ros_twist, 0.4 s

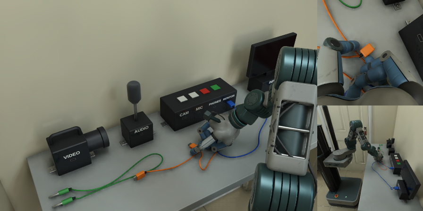R 563 60 8, 39 49 -78, 51 -82 -26, 24, tips 0 -45 157, -16 0 128, 0 -3 147, 22 0 96. Base. Camera -98 526 785, 72 -34 -60, -44 -90 -2

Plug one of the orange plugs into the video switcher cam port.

twist: {linear: {x: -0.003, y: -0.002, z: -0.001}, angular: {x: 0.00, y: 0.00, z: -0.04}}
gripper: {position: 0.020}
thumb: {thumb_x: 0.000, thumb_y: 0.006, thumb_z: -0.001}
index: {index_x: 0.000, index_y: 0.000, index_z: 0.000}
middle: {middle_x: 0.000, middle_y: 0.000, middle_z: 0.002}
ring: {ring_x: 0.000, ring_y: 0.000, ring_z: 0.000}
cmd_vel: {linear: {x: 0.000, y: 0.000}, angular: {z: 0.000}}
